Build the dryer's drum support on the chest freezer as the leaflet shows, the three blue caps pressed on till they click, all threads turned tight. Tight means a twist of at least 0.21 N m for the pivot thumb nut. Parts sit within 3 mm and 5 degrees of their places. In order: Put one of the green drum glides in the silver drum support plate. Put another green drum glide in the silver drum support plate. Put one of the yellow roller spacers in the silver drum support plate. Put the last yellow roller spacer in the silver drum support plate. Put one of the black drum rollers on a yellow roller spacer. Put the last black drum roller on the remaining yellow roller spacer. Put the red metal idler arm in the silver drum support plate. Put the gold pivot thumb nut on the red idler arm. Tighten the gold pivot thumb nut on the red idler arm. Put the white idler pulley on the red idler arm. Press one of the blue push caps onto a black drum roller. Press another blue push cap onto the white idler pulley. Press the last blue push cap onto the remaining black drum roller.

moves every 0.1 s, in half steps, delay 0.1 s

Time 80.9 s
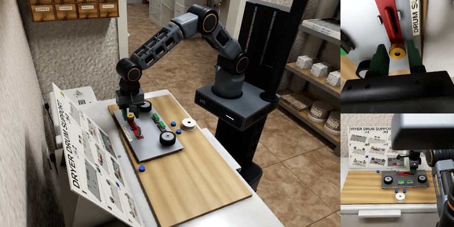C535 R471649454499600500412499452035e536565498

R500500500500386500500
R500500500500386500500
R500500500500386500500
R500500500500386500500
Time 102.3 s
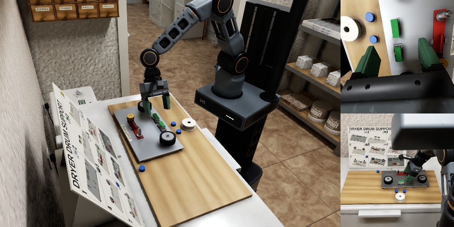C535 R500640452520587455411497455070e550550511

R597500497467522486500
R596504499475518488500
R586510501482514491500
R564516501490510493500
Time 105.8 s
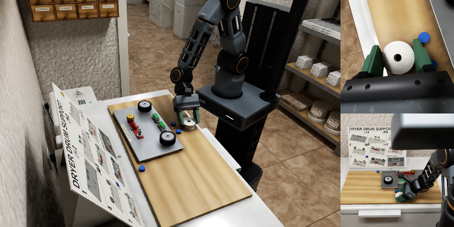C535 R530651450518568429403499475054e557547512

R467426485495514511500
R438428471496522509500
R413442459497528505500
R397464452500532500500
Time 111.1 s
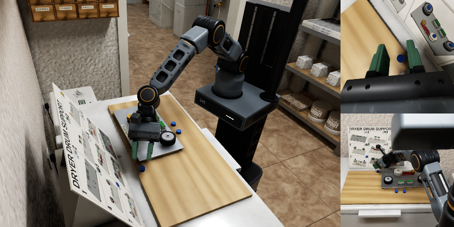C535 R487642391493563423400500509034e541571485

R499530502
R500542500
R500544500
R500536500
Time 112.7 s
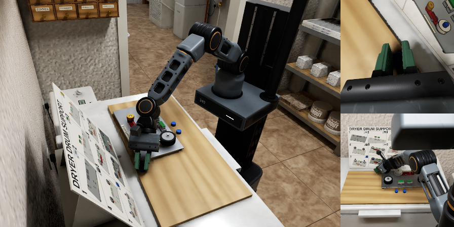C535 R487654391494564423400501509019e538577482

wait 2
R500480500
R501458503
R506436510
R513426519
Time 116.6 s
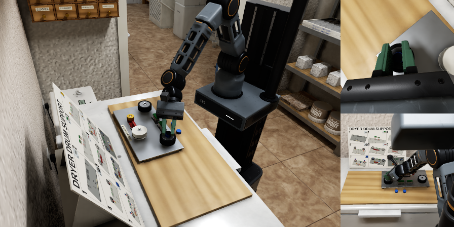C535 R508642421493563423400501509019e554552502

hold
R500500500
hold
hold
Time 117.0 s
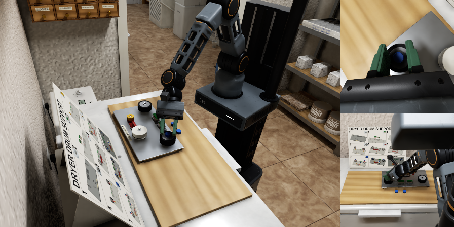C535 R508642421493563423400500509031e554552502

hold
R502482505499498502500
R507464514498492504494
R525466541500476504500
R542484566502462505500
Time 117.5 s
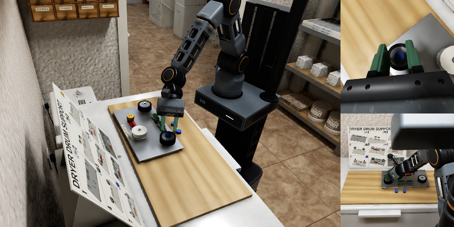C535 R508638422494563422400499507031e556550504

R548504576505456504500
R545520570507456499500
R531532548507466494500
R517534526505480494500
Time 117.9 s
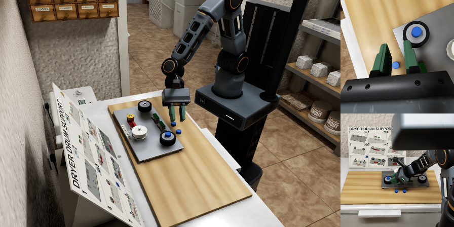C535 R518638437515565426403496477025e558547511

R507522508502490496500
R503508504501496498500
hold
R500500500
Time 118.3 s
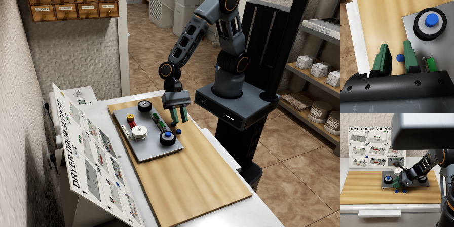C535 R520643440524566429405500468025e555548510

hold
hold
R500516500
R500532500
R500542500
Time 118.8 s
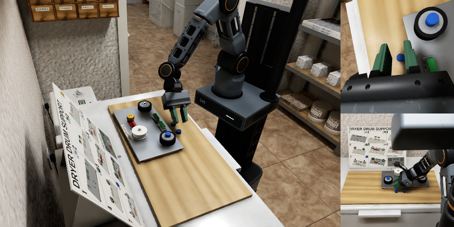C535 R520644440524566429405500468025e554549509

R500542500
R500536500
R500526500
R500514500
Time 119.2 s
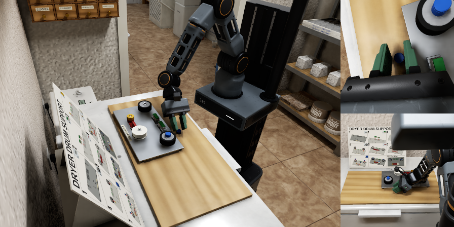C535 R520652440524566429405500468025e549552506

hold
hold
R502500501500500500485
hold
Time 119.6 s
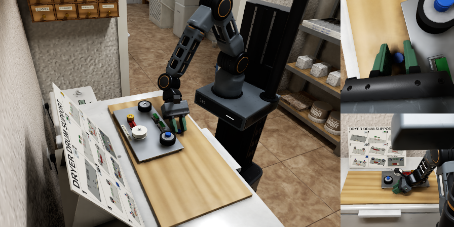C535 R520654440524566429405500468025e548553505

R500500500
hold
hold
hold
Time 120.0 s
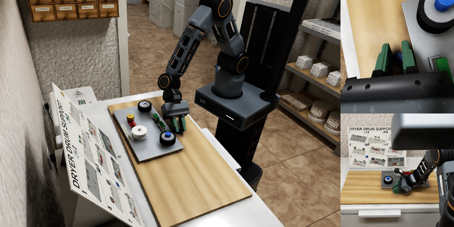C535 R520654440524566429405500468019e548553505

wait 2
R498480499499502502500
R496458498498504504500
R486434496499512506500
R469424490498522508500
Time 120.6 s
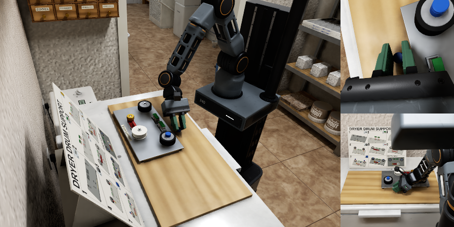C535 R520650440522566428405499469019e551551507

R439428480498532508500
R408442470498542504500
R388466465498548499500
R386490464500548496500
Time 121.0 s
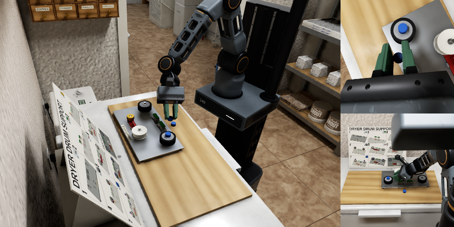C535 R507635436502566425401494492019e557547511

R397506469499540493500
R415514473498532495500
R443520484499522497500
R468524492501512498500
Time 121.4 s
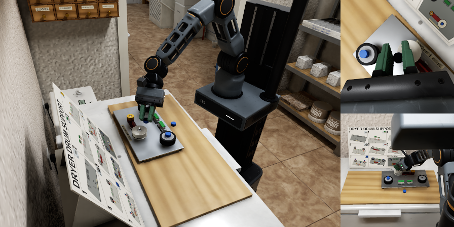C535 R486635429483566427402499521019e549552506

R486518496501506498500
R496508498
hold
hold
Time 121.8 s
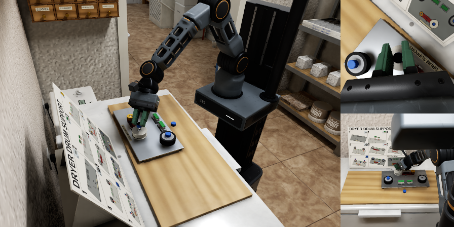C535 R481638428480566428404500527019e546555504

R499506502
R499512502
R500514500
R500514500
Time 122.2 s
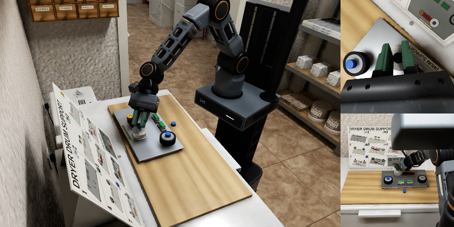C535 R481640428480566428404500527019e546555504

hold
hold
R500500500
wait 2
R500506500
R500512500
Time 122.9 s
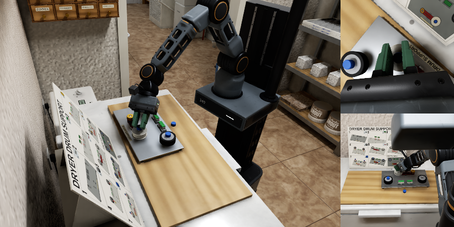C535 R481641428480566428404500527019e545556503

R500514500
R500514500
R500512500
R500506500
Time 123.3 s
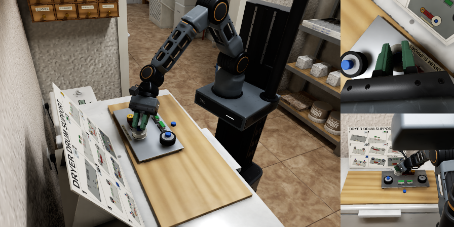C535 R481642428480566427404500527019e544556503

R500502500
R500498500
hold
hold
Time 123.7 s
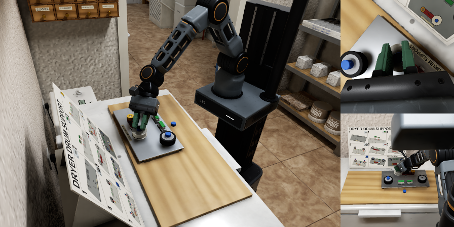C535 R481642428480566428404500527019e544556503

R500498500500500500512
R500500500
hold
hold
hold
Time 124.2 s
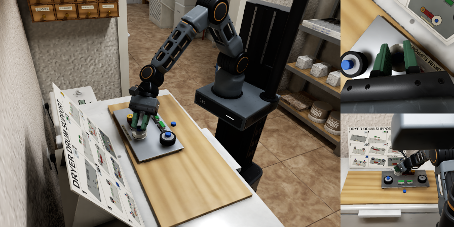C535 R481642428480566428404500527028e544556503

hold
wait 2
R505480504499496502500
R516462512498492504497
R545462532502480505500
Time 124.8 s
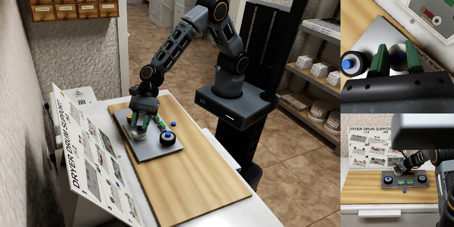C535 R482641428481566428403500526031e545556503

R575476553504466506500
R598490568505452504500
R606502576505444503500
R599516571504448500500
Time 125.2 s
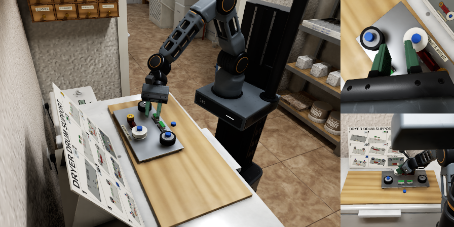C535 R496635438494567426400495503028e554548511

R585526560504458495500
R557534538504472491500
R530536521502482490500
R514526509
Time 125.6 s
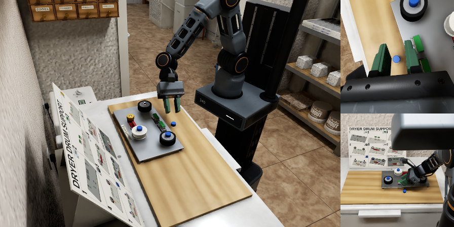C535 R513640451517569430404497474028e557546516

hold
hold
hold
R498514499
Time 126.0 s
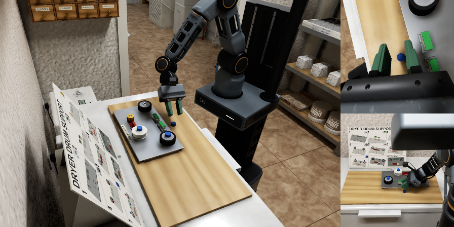C535 R515643452522569431405500470028e555547515

R500530500
R500542500
R499544502
R499536502502500501500
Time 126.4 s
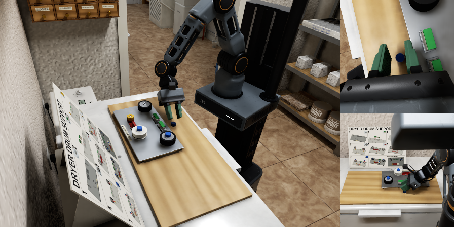C535 R515649452522569431405500470028e551549513

R500526500
R500512500500500500500
hold
hold
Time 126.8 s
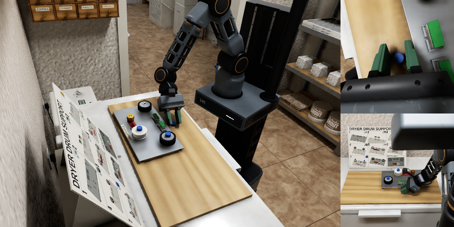C535 R515654452522569431405500470028e547552511

R500500500500500500482
hold
hold
hold
hold
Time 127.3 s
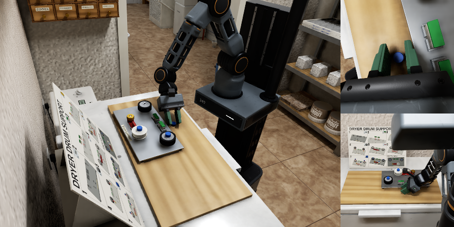C535 R515654452522569431405500470026e547552511

hold
hold
hold
R500480500499502502500
R497460501498506504500
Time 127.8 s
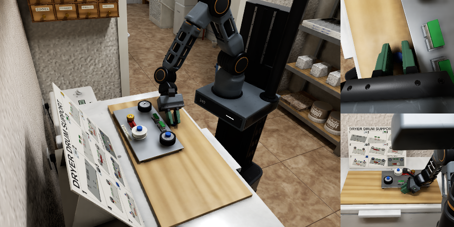C535 R515654452522569431405500470019e547552511

R489438504498516508500
R473428510498528510500
R448428526496546509500
R422440543495560506500
